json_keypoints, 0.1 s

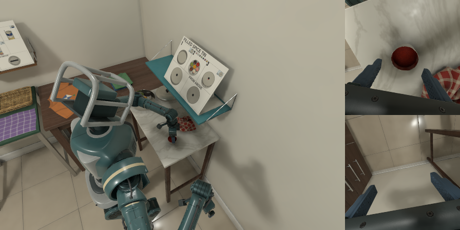R 302 -388 204, 17 0 -99, 0 100 0, 110. L 424 73 76, 5 -5 -100, 49 87 -1, 82. Base. Camera 46 -544 1084, 34 58 -74, 86 -51 1
{"right": {"points": [282.0, -388.2, 322.4, 302.6, -452.7, 203.9, 302.0, -322.7, 204.4]}, "left": {"points": [418.0, 78.1, 195.3, 449.3, 117.2, 74.8, 399.2, 27.9, 76.3]}, "base": [0.0, 0.0, 0.000]}

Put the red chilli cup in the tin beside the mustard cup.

{"left": {"points": [418.7, 78.9, 192.3, 450.1, 117.9, 71.8, 399.9, 28.6, 73.3]}, "base": [0.0, 0.1, 0.000]}
